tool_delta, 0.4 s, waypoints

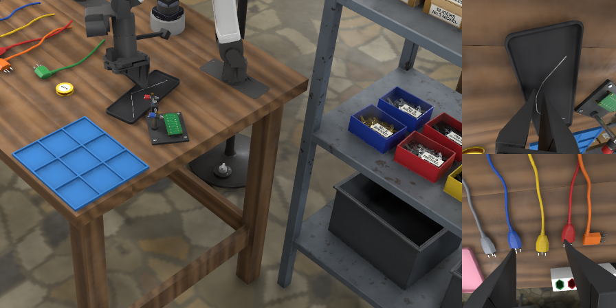R -585 1119 1803, 1 100 4, 78 1 -62, 75. L -147 1215 1615, 8 96 -28, 60 -27 -76, 13. Camera 1234, 4 67 74, 100 -7 0

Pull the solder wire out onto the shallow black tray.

L494508453500499500557
